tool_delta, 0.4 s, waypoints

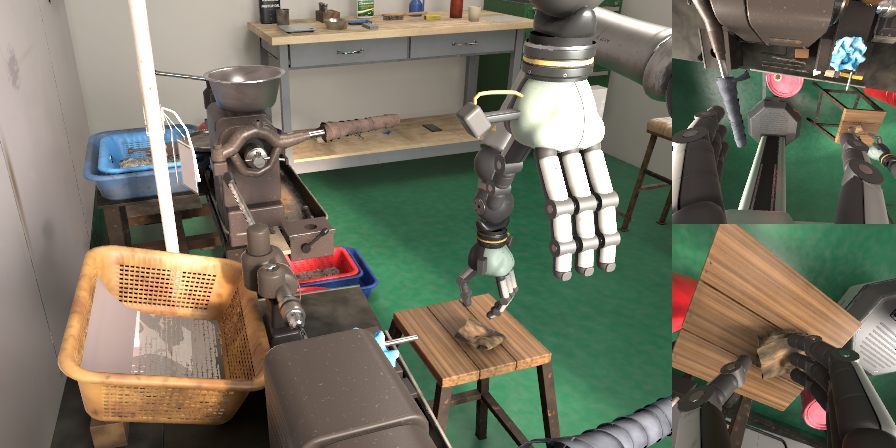R 311 713 1092, 4 100 -3, 83 -5 -56, 44, tips 0 -48 145, 23 13 146, 0 14 146, -23 14 146. L 193 261 544, 0 100 0, -31 0 95, 126, tips 0 76 145, 23 -74 147, 0 -74 147, -23 -74 147. Camera 1342, -1 43 90, 100 2 0

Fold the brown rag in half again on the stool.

R503491494504501500513t500507500i500525501m500522501r500522501 L500500500500500500500
